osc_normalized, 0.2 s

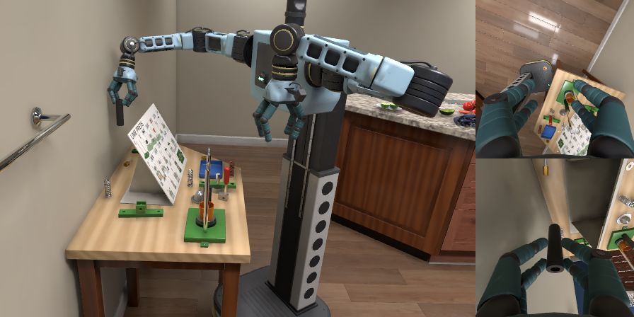R 467 -489 1068, 28 29 -91, -72 70 0, 18, tips 19 -17 131, 19 17 131, -19 19 132, -19 -19 131. L 303 277 1166, -1 0 -100, 98 -18 -1, 54, tips 18 35 131, 19 -35 131, -19 -36 131, -19 35 131. Base. Camera 868 944 1455, -52 -76 -39, -84 54 6

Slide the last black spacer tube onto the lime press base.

[-0.079, 0.048, 0.253, -0.006, -0.004, 0.100, 0.67, 0.000, 0.000, 0.000, 0.000, 0.000, 0.000, 0.000, 0.000, 0.000, 0.000, 0.000, 0.000, 0.000, 0.000, 0.000, 0.000, 0.000, 0.000, 0.03, 0.000, 0.000, 0.000, 0.000, 0.000, 0.000, 0.000, 0.000, 0.000, 0.000, 0.000, 0.000, 0.000, 0.000, 0.000]
